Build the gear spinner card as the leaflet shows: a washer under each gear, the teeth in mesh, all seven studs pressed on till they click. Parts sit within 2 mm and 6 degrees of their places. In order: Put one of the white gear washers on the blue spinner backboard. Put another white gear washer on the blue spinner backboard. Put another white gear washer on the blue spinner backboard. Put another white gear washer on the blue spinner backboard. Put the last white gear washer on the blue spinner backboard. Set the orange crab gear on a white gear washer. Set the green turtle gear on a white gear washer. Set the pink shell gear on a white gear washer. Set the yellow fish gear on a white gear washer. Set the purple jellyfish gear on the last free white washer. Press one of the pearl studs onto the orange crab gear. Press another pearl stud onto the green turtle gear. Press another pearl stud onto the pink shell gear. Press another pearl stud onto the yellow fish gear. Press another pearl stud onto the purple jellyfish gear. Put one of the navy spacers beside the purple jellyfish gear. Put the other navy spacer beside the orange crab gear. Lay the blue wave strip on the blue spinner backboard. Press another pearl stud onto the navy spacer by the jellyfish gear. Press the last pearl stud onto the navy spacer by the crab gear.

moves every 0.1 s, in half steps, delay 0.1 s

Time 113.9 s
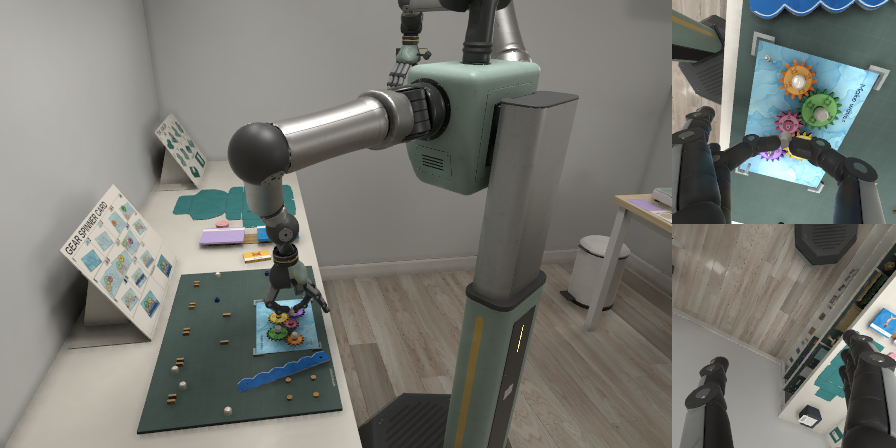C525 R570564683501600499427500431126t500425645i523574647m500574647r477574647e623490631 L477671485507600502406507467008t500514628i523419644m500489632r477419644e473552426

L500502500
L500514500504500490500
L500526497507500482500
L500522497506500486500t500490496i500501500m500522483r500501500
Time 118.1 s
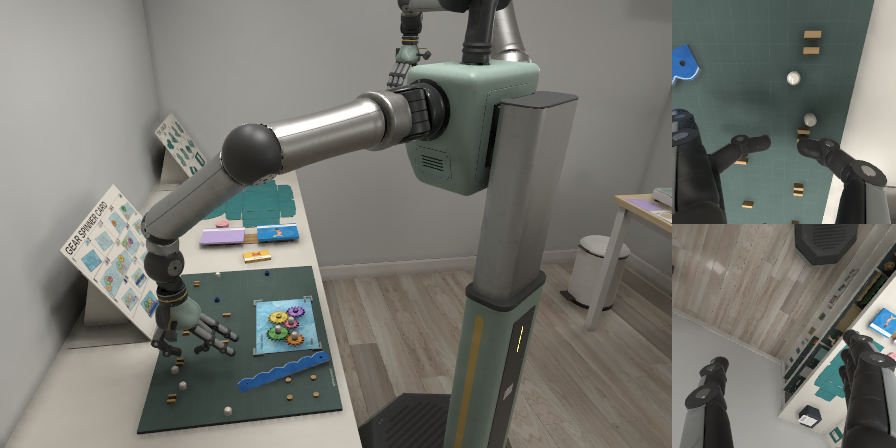C525 R569564683501600499427500431126t500425645i523574647m500574647r477574647e623490631 L421674448508600501401508491027t500523629i523400631m500479631r477397629e470553429

L477516483i500496496
L493508493
L500502497
hold
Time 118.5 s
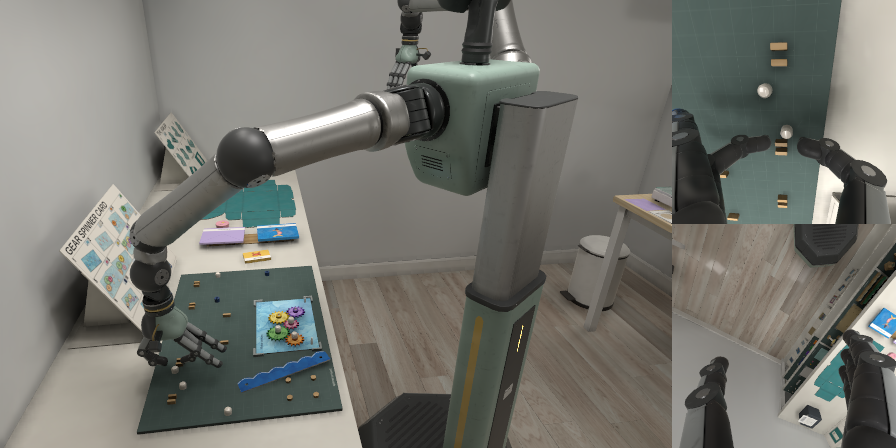C525 R569564683501600499427500431126t500425645i523574647m500574647r477574647e623490630 L416677445507600501401507493027t500523629i523400631m500479631r477397629e467556433

hold
L501508501t500498500i500498498m500502500
L500518503t500495500m500505500
L501520501m500505500
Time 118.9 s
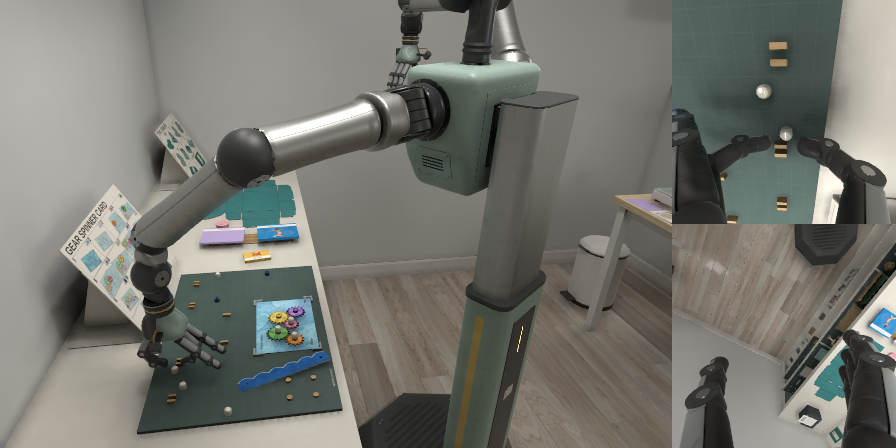C525 R570564683501600499427500431126t500425645i523574647m500574647r477574647e623490630 L416679445507600500401507493025t500522629i523400632m500480631r477397629e467556434

L503516500t500496500i500497497m500505500
L503508500t500497500m500505500
Lt500497500m500505500
Lt500497500m500505500
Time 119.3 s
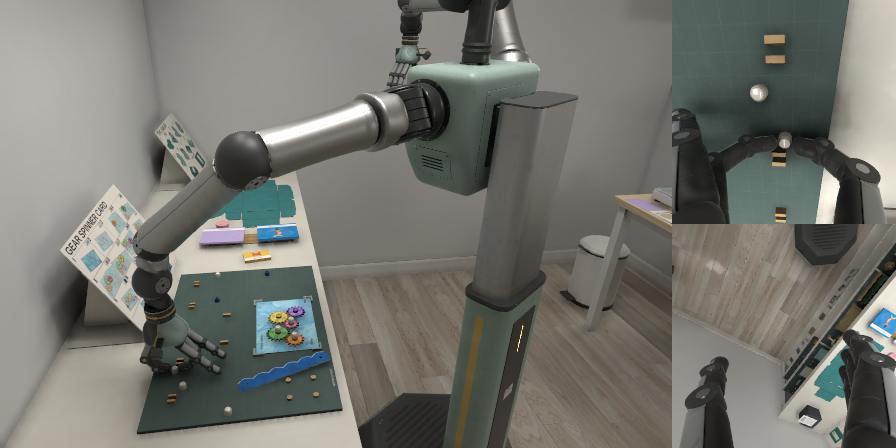C525 R569564683501600499427500431126t500425645i523574647m500574647r477574647e623490630 L416682445507600500401507493013t500517629i523401633m500487631r477397629e465558436

Lt500496500m500505500
Lt500499499m500504498
Lt500494496i500499499m500511493r500503502
L503496500i500502501r500505505
L503486500i500502502m500509496r500506505
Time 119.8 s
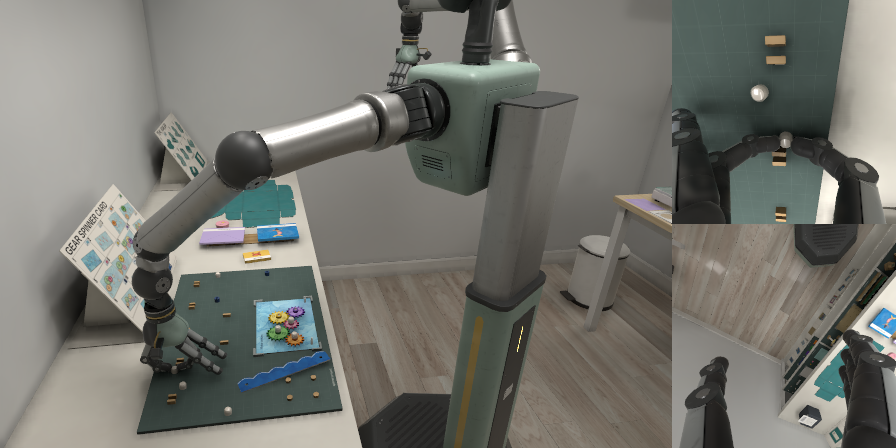C525 R570564683501600499427500431126t500425645i523574647m500574647r477574647e623490631 L416682445507600500401507493009t500516629i523402633m500489630r477400631e466558436

L504470501m500509495r500506505
L513452510500502500500t500494496i500499499m500510494r500506504
L527444521500504500500t500493496m500512493
L547452541i500501500m500513493r500504502
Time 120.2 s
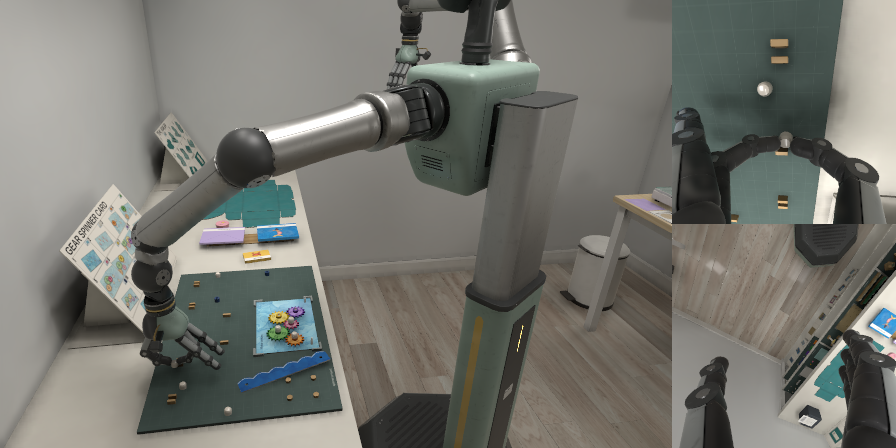C525 R569564683501600499427500431126t500425645i523574647m500574647r477574647e623490630 L417675447507600500400507494009t500516629i523406636m500489631r477407637e469554430

L566468556500502500500t500492496m500514492r500505503
L574484564500504500500
L577494567t500491495i500497498m500515491r500505503
L581498569501502499500
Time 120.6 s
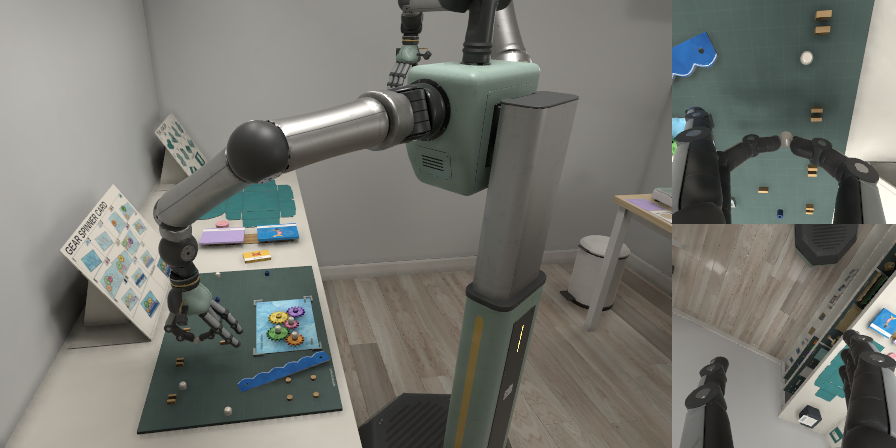C525 R570564683501600499427500431126t500425645i523574647m500574647r477574647e623490631 L431669459506600500400506496009t500516629i523410640m500489631r477412640e474551425

L580498567501504499500t500490494i500498498m500516489r500504502e504504499
L577498567e499508504
L578498569500504500500t500489493i500501501m500518488r500503502
L580498567i500505503r500503502
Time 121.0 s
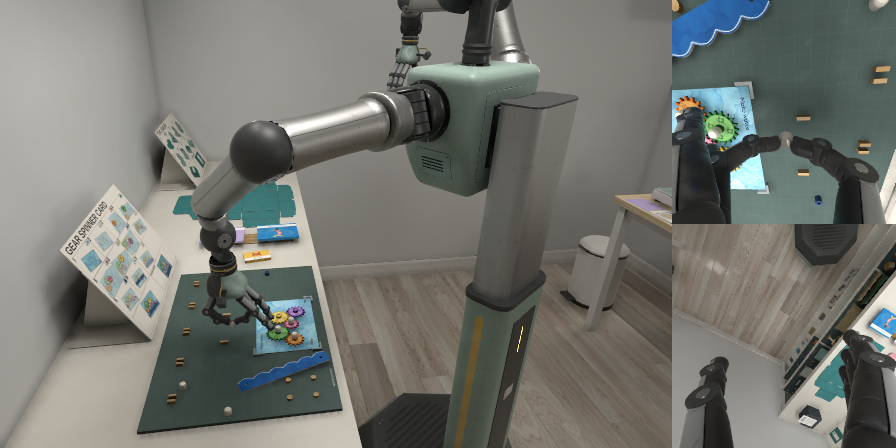C525 R570564683501600499427500431126t500425645i523574647m500574647r477574647e623490630 L446669472507600500400507498009t500516629i523409638m500489631r477416642e474551424

L581500566501504499500t500488493m500519487r500503502
L570500560
L558502549501502499500t500487492i500504502m500520486r500503501
L546506536i500505502r500503501
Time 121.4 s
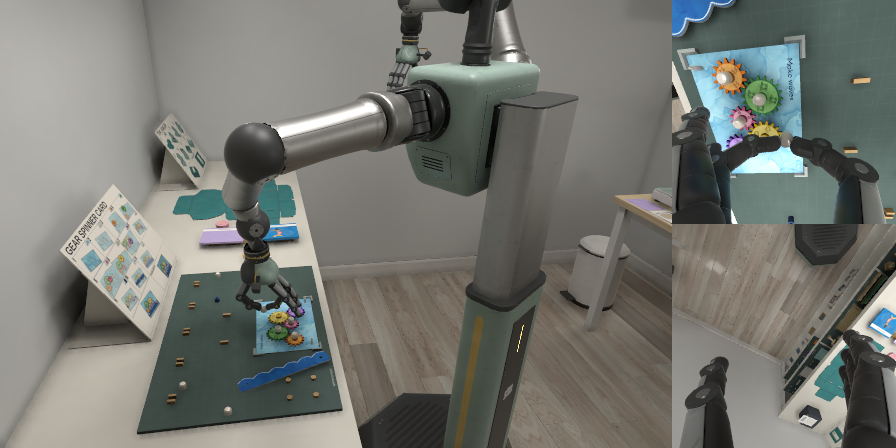C525 R570564684501600499427500431126t500425645i523574647m500574647r477574647e623490630 L463669488507600500400507501009t500516629i523414641m500489631r477419644e470554430

L530508524
L514506511i500505502
L506502503
L503500500
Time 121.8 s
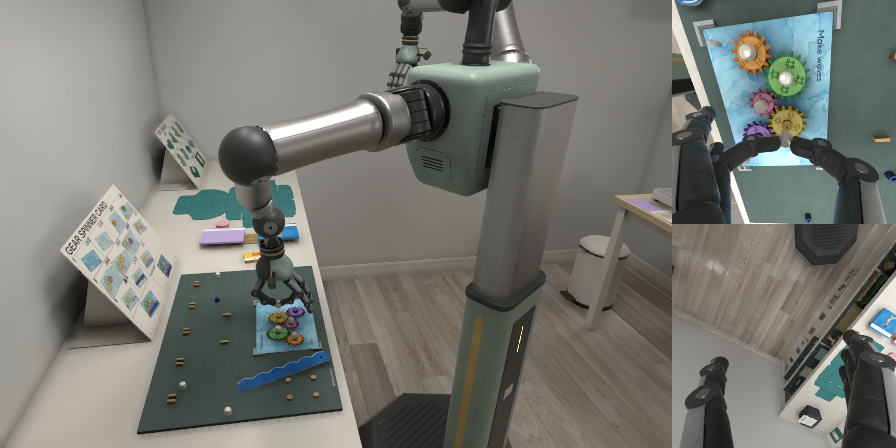C525 R570564684501600499427500431126t500425645i523574647m500574647r477574647e623490630 L469671492507600500400507501009t500516629i523420644m500489631r477422645e468555432

Li500502501r500501501
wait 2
L501514499
L500526497
L500522497
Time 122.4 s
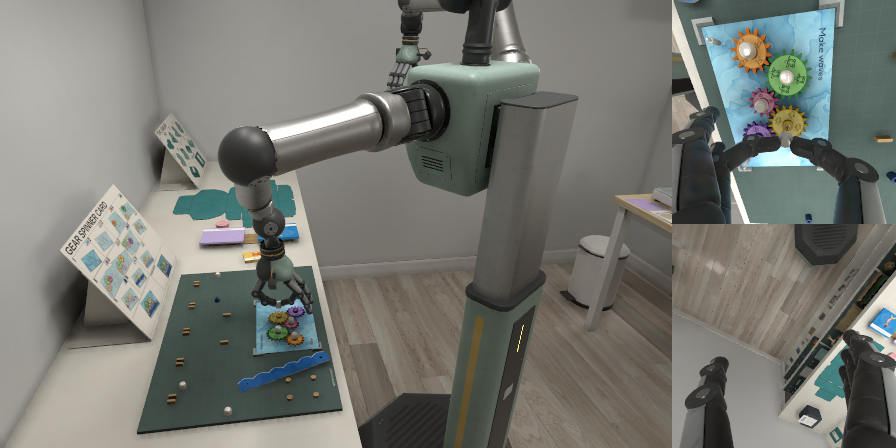C525 R570564683501600499427500431126t500425645i523574647m500574647r477574647e623490630 L469673492507600500400507501009t500516629i523422645m500489631r477422645e467556434

L500512500
L503508500
L503506500
hold
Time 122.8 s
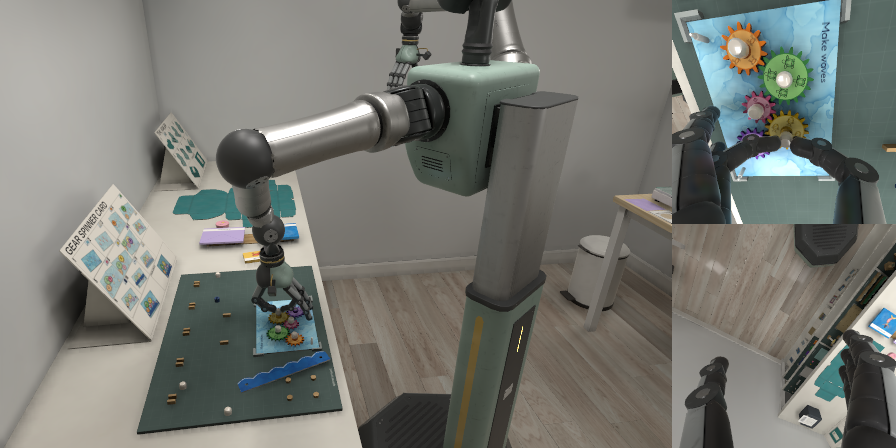C525 R570564684501600499427500431126t500425645i523574647m500574647r477574647e623490630 L468676492507600500400507501009t500516629i523422645m500489631r477422645e466557435

L501500499
hold
hold
L503504500
L503508500
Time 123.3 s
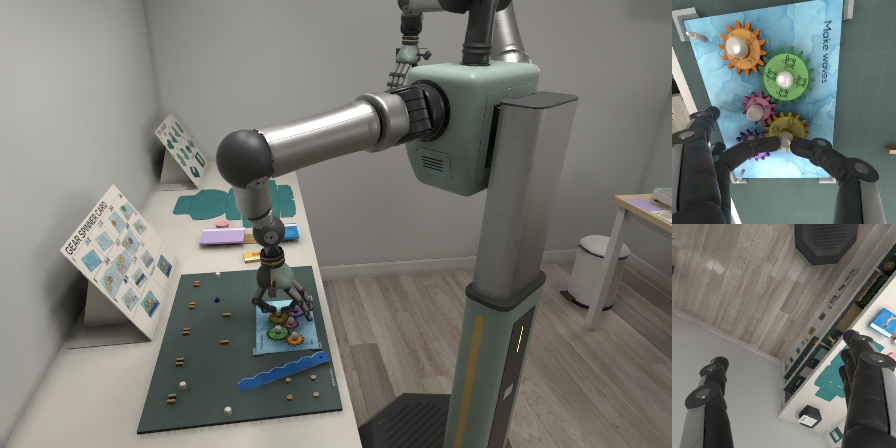C525 R570564684501600499427500431126t500425645i523574647m500574647r477574647e623490630 L468677492507600500400507501009t500516629i523422645m500489631r477422645e466557435

L501510499
L501512499
L501512499
hold
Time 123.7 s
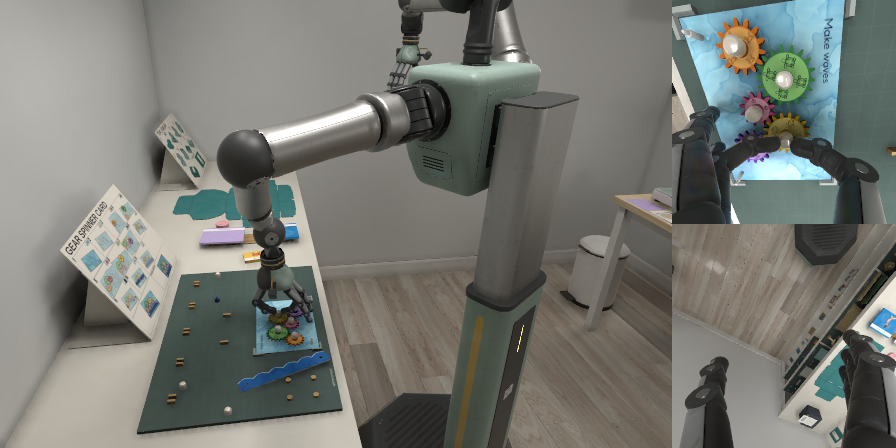C525 R570564684501600499427500431126t500425645i523574647m500574647r477574647e623490630 L468678492507600500400507501009t500516629i523422645m500489630r477422645e466558435

hold
L503504497t500494497m500511495
L503498497t500500501m500501500
L501498499t500501500m500499500
hold
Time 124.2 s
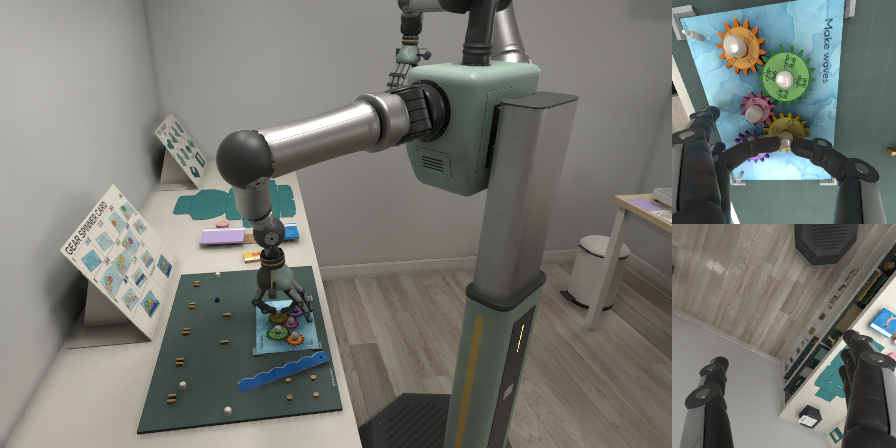C525 R570564684501600499427500431126t500425645i523574647m500574647r477574647e622490630 L468678492507600500400507501010t500516629i523422645m500489630r477422645e466558435

Lt500501500m500499500
L503496500t500502500m500499500
L501486501t500506500i500498499m500494500r500498499
L496476507t500508500i500488494m500491500r500487493
L478478523t500505500i500483491r500484491
